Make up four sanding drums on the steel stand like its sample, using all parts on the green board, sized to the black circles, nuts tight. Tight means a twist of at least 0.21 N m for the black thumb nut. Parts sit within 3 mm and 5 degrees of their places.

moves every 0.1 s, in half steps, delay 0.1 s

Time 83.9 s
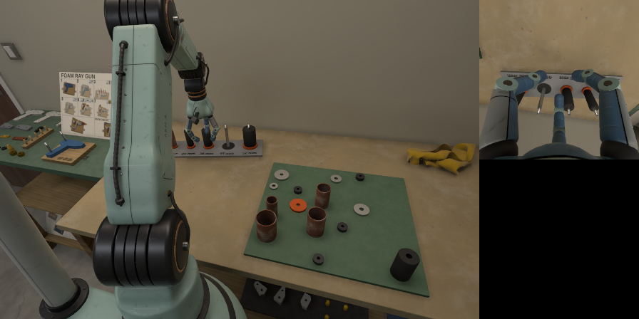C537 R459627453499600500417499556047t500469646i527516647m473516647e457519381

R564508415
R565508413498504499500
R563508412498504499500
R562508414498504499500
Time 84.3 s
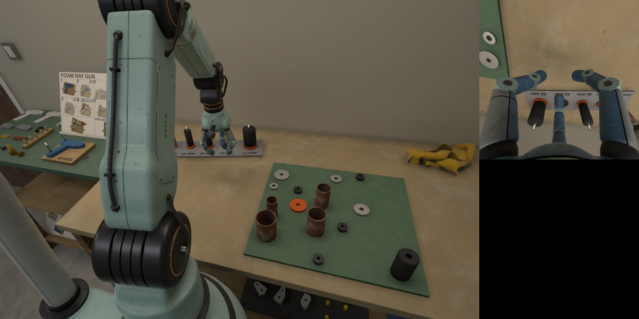C537 R474629434500600500419500559047t500469646i527516647m473516647e463511370

R564508415498504499500
R565508413498504499500
R562508414498506499500
R563508412
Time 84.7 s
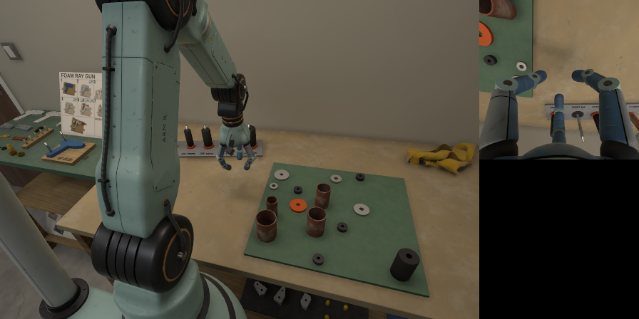C537 R488631415500600500421499561047t500469646i527516647m473516647e468506360

R564508415498504499500
R564508415498504499500
R557508422498504499500
R551506432498504499500
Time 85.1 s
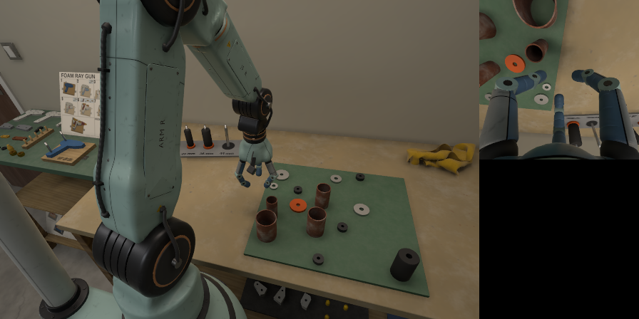C537 R502633397499600500423499564047t500469646i527516647m473516647e471503352

R536504452
R523504470
R511502486
hold
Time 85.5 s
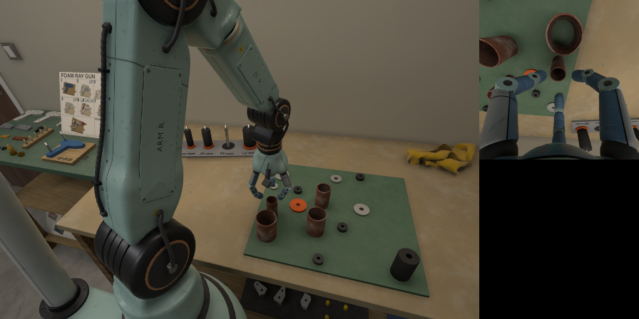C537 R509634387499600500424499565047t500469646i527516647m473516647e474502348

hold
hold
hold
hold
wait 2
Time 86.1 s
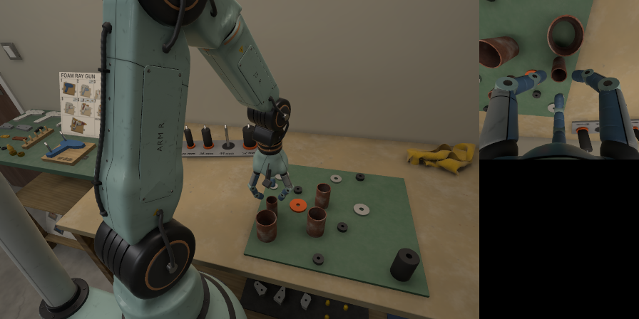C537 R509634387500600500424500565047t500469646i527516647m473516647e474502348

R502518501
R502536501
R502548501
R500550500
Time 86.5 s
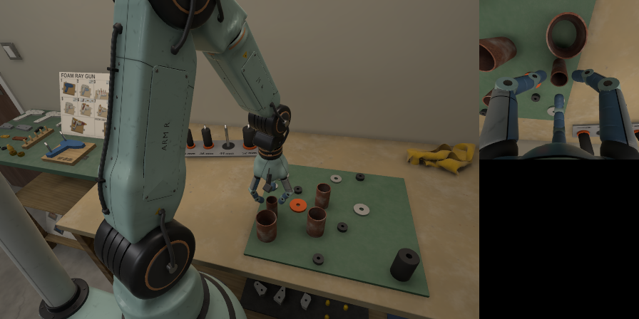C537 R510639388500600500424500565047t500469646i527516647m473516647e476504351

R500538500
R500526500
hold
hold
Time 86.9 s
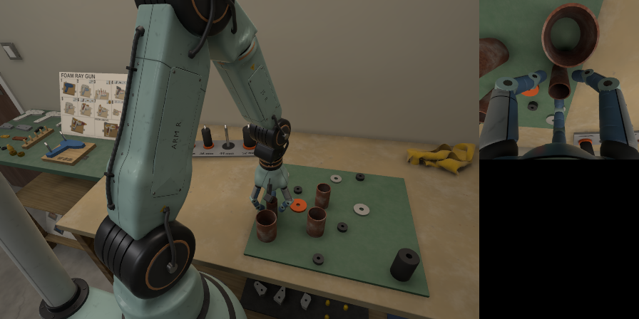C537 R510647387500600500424500565047t500469646i527516647m473516647e481508356

R500500500
hold
Rt500505500i495497500m505497500
hold
Rt500505500
